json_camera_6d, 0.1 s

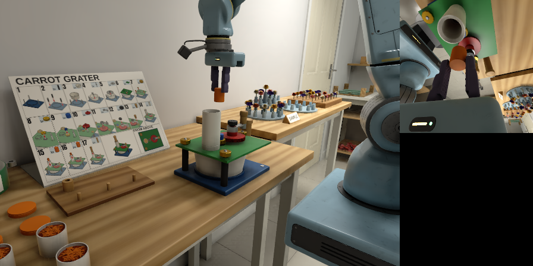R 43 -121 708, -2 96 27, -62 -22 75, 26. Camera 328, 2 -96 -28
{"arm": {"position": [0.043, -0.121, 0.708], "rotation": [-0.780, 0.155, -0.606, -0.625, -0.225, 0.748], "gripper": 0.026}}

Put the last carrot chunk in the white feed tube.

{"arm": {"position": [0.027, -0.106, 0.688], "rotation": [-0.779, 0.152, -0.608, -0.627, -0.224, 0.746], "gripper": 0.024}}
